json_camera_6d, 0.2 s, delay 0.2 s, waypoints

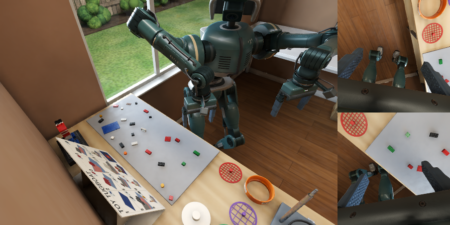R 119 36 746, 4 73 68, -97 19 -14, 100. L 453 -11 699, 4 73 68, -96 22 -18, 110. Base. Camera 797, -4 -73 -68
{"right": {"position": [0.119, 0.036, 0.746], "rotation": [0.232, 0.658, -0.717, -0.972, 0.186, -0.144], "gripper": 0.100}, "left": {"position": [0.453, -0.011, 0.699], "rotation": [0.281, 0.646, -0.709, -0.959, 0.219, -0.181], "gripper": 0.110}, "base": [0.000, 0.000, 0.000]}

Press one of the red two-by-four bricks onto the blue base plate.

{"right": {"position": [0.036, 0.081, 0.800], "rotation": [-0.068, 0.684, -0.726, -0.997, -0.020, 0.075], "gripper": 0.047}, "left": {"position": [0.452, -0.011, 0.699], "rotation": [0.281, 0.646, -0.709, -0.959, 0.220, -0.180], "gripper": 0.110}, "base": [0.000, -0.001, 0.000]}
